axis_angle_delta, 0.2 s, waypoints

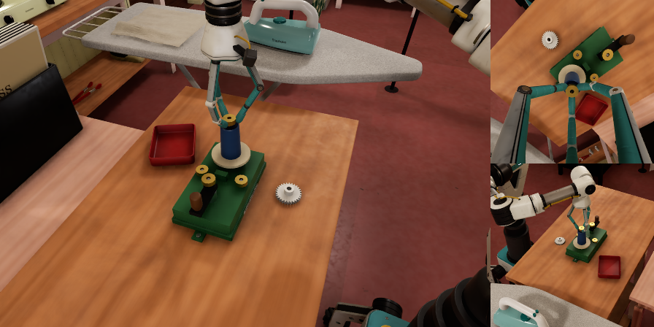R 568 -69 170, 0 0 -100, 89 46 0, 21, tips 0 -18 198, 14 9 198, -15 8 198. Camera 286 424 598, 32 -64 -70, -90 -44 -1

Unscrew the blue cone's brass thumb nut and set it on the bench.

position: 0.0 0.1 0.1; rotation: 0.00 0.00 1.00 15.0; gripper: 0.6; thumb: 0.0 1.2 -0.4; index: -1.6 -1.2 -0.7; middle: 1.9 -0.9 -0.8
